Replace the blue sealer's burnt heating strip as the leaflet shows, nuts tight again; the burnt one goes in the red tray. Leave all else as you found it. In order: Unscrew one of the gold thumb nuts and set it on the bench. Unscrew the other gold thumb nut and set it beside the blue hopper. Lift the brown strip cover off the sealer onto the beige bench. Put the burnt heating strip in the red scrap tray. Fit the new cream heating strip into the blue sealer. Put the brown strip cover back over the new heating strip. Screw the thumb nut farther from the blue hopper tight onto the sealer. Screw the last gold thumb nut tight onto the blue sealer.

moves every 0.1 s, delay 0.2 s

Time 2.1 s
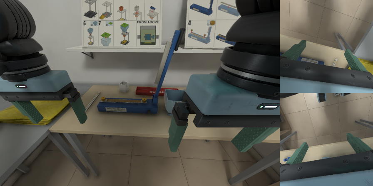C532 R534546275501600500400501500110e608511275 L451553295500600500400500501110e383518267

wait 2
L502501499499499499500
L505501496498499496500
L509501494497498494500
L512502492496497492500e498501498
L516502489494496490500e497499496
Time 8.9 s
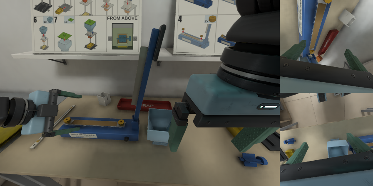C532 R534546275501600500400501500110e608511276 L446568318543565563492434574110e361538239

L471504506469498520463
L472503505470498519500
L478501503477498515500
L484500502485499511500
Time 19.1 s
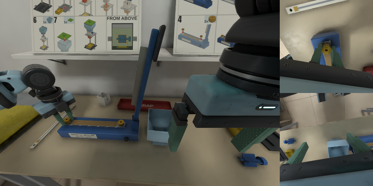C532 R534546275501600500400501500110e608511275 L422588324499600500538501592025e375535264

L498500500500447499500
L498500500500447499500
L499500499500446499500e499495497
L499500499500446499500
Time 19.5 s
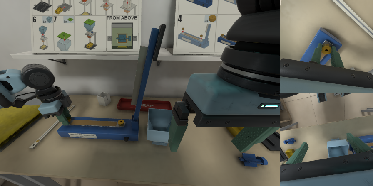C532 R534546275501600500400501500110e608511275 L422588324500600500460500592025e375533263

L499500499500447499500
L499500499499447499500
L499500499499446499500e501496500
L499500499500446499500
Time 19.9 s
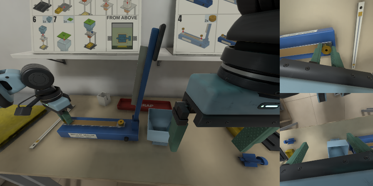C532 R534546275501600500400501500110e608511275 L422588324500600500410499543025e375532263

L499500499500447499500
L499500499500447498500e499498498
L499500499500446498500
L499500499500446498500e500497499
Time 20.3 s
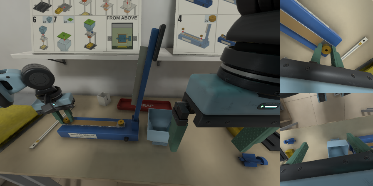C532 R534546275501600500400501500110e608511275 L422588324499600500410499456025e375531263

L499500499500447499500
L499500500500447499500e500495498
L499500500500447499500
L499500500500446499500
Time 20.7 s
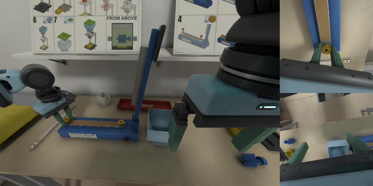C532 R534547275501600500400501500110e608511275 L422588324499600500470500405025e375530263

L499500500500450499500
L499500500500469499500e500495498
L499500500500493500510
L499500500500520500500
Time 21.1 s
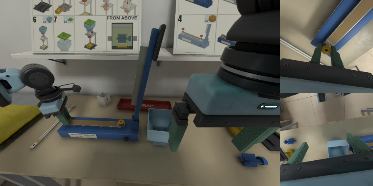C532 R534546275501600500400501500110e608511275 L422588324500600500546500411025e375529263

L499500500500542501500
L500500500500551501500
L501500500500553500500e499501499
L500500500500553500500
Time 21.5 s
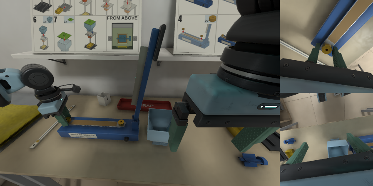C532 R534546275501600500400501500110e608511275 L422588324500600500524500403035e375529262

L500499500501552501500
L500500500501552501500
L500500500500553501500e500500500
L500501500500553501500
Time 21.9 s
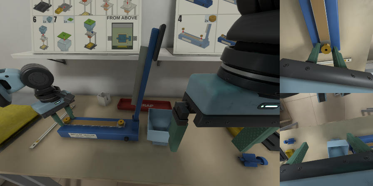C532 R534546275501600500400501500110e608511275 L422588324500600500455500410035e375530262

L500500500500553501500
L500500499500553501500
L500500500500552500500e500500500
L500500500500552501500
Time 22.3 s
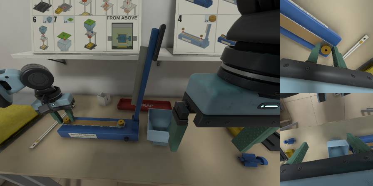C532 R534546275501600500400501500110e608511275 L422588324500600501404500470035e375532263

L500499500500553501500
L500501500500553501500
L500500501500552500500e500500500
L500500500500552500500
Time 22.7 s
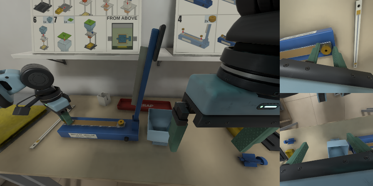C532 R534546275501600500400501500110e608511275 L422588324500600500413500549035e375533263

L500500500501553501500
L500501500501553501500e500501500
L500500500500553501500
L500499500500552501500
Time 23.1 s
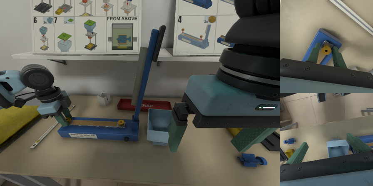C532 R534547275501600500400501500110e608512276 L422588324500600500484500599035e374534263

L500500500500552501500
L500501500500553500500e500501500
L500500500500553500500
L500499500501552501500
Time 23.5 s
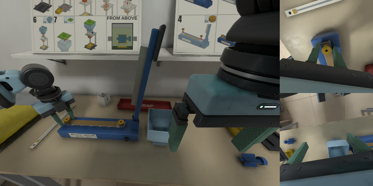C532 R534546275501600500400501500110e608511275 L422588324500600500552500585035e374535263

L500500500501552501500e500500499
L500501500500553501500
L500500500500549500500
L500500500500530500500
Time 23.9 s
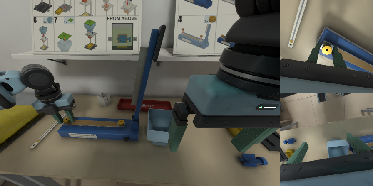C532 R534547275501600500400501500110e608512276 L422588324500600500598500521035e374536263

L500500500500511500500
hold
L500500500500499500465
hold
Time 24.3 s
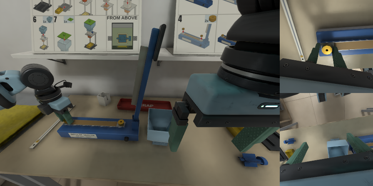C532 R534546275501600500400501500110e608511275 L422588324500600500594500465035e374536263

hold
hold
hold
hold
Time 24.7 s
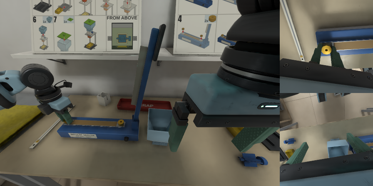C532 R534546275501600500400501500110e608511275 L422588324500600500594500465025e374536263

L499500500500478500500e500498499
L499500500500455500500
L499500500500447500500e500495498
L499500500500447499500
L499500500500447499500
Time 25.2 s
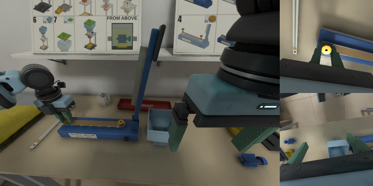C532 R534546275501600500400501500110e608511275 L422588324500600500600500507025e374536263

L499500500500446499500
L499500500500446499500e500497499
L498500500500447499500
L498500500500447499500e500497499
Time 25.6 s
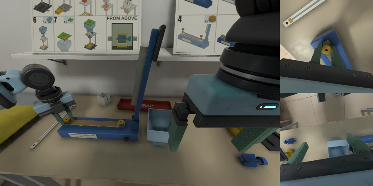C532 R534547275501600500400501500110e608511275 L422588324499600500564500577025e374536263

L498500500500446499500
L498500500500446499500e499496497
L498500500500446499500
L498500499500446499500
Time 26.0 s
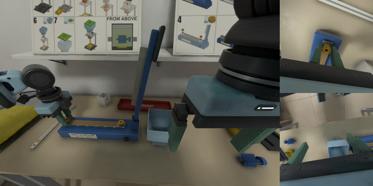C532 R534547275501600500400501500110e608512276 L422588324500600500499500600025e374534263

L498500499500447499500
L498500499499447499500e500496499
L498500499499446499500
L499500499499446499500
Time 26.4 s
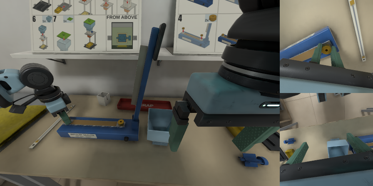C532 R534546275501600500400501500110e608511275 L422587324500600501421500561025e374533263

L499500499499446499500e501497500
L499500499499447499500
L499500499499447499500
L499500499500446498500e500497499
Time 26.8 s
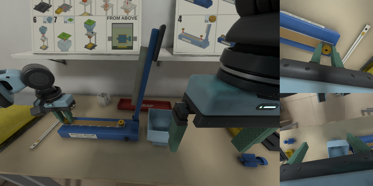C532 R534546275501600500400501500110e608511275 L422587324499600500401499484025e375531263

L499500499500446498500
L499500499500446499500e500497499
L499500499500447499500
L499500499500447499500e500495498
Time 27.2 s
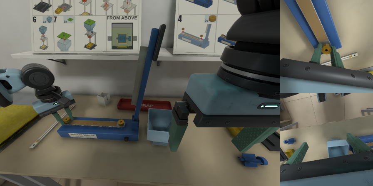C532 R534546275501600500400501500110e608511275 L422588324499600500443500418025e375530263

L499500500500446499500
L500500500500446499500
L500500500500450499500e499498498
L499500500500469499500
